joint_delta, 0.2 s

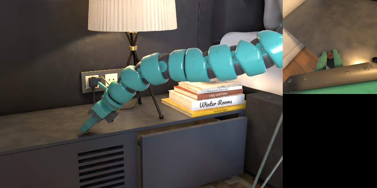R joints -13 17 -16 7 -13 -14 170, 692 325 20, 46 51 -72, 74 -67 0, 21. Torso joints 213. Camera -264 567 380, 88 -40 -25, -42 -91 -1

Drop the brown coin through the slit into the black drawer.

R505491493519493482481497
